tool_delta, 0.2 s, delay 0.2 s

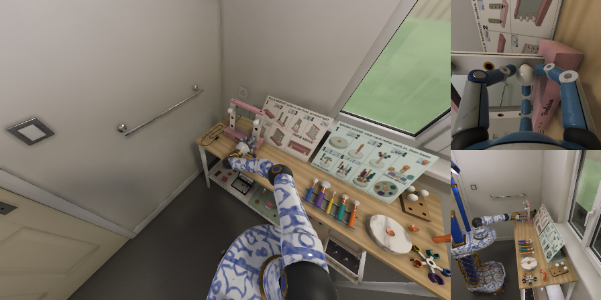R 174 722 693, 62 8 78, -39 90 22, 36, tips 0 -27 145, 22 13 146, -21 13 147. Base. Head 22 50. Camera 808, 0 77 64, 100 0 0

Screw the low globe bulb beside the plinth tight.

R500496497499498399507t500499501i504502500m496502500 B500500500
